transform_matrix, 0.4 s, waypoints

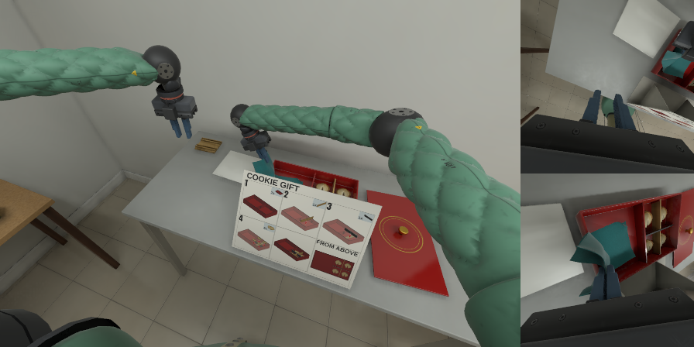R 812 94 949, -12 -46 -88, -18 -86 47, 2. L 676 346 1151, 0 -1 -100, 1 -100 1, 24. Base. Head 9 46. Camera 146 19 1565, 68 10 -72, 15 -99 0
right matrix: 0.976 -0.182 -0.117 0.812 -0.215 -0.862 -0.460 0.094 -0.017 0.474 -0.880 0.949; gripper: 0.002
left matrix: 1.000 0.007 0.002 0.676 0.007 -1.000 -0.006 0.346 0.002 0.006 -1.000 1.151; gripper: 0.024
base: 0.000 0.000 0.000
head: 0.149 0.798

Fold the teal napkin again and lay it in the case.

right matrix: 0.976 -0.182 -0.117 0.815 -0.215 -0.857 -0.468 0.110 -0.015 0.483 -0.876 0.924; gripper: 0.000
left matrix: 1.000 0.008 0.002 0.676 0.008 -1.000 -0.005 0.346 0.002 0.005 -1.000 1.151
head: 0.148 0.798
